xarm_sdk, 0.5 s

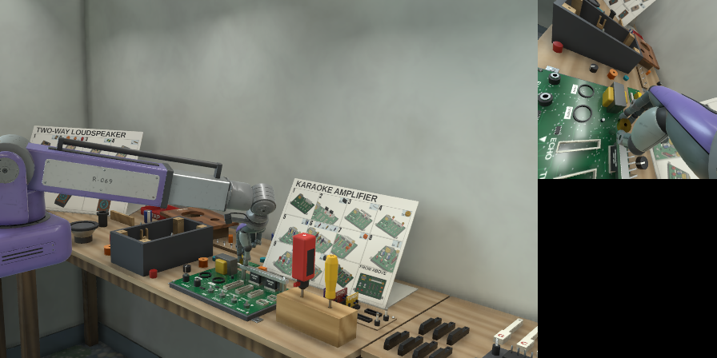R 613 -186 75, -1 1 -100, 51 86 0, 17, tips 14 30 122, 24 62 123, 6 63 123, -8 28 69, -16 30 60. Base. Camera -519 -1331 646, 72 67 -21, 69 -73 3
arm.set_servo_cartesian([613.0, -185.7, 75.3, 180.0, -0.7, 149.5])
arm.set_gripper_position(160)
arm.move_thumb(14.2, 30.4, 121.7)
arm.move_index(23.7, 62.3, 122.7)
arm.move_middle(6.3, 63.5, 122.9)
arm.move_ring(-7.8, 28.5, 69.3)
arm.move_little(-15.9, 29.6, 59.8)
base.move(0.0, 0.0, 0.0)

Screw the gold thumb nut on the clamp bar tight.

arm.set_servo_cartesian([612.8, -185.6, 75.6, 180.1, -0.1, 89.0])
arm.set_gripper_position(23)
arm.move_thumb(16.7, 44.8, 116.7)
arm.move_index(22.2, 54.7, 120.8)
arm.move_middle(5.6, 55.7, 119.6)
arm.move_ring(-7.8, 27.8, 65.4)
arm.move_little(-16.2, 30.3, 58.6)
